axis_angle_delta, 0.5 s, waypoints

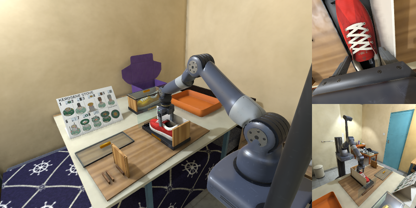R 653 -25 894, 0 0 -100, 6 -100 0, 89. Base. Camera -127 584 1480, 75 -51 -41, -58 -81 -4

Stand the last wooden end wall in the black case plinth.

position: -0.1 0.0 9.4; gripper: 8.9
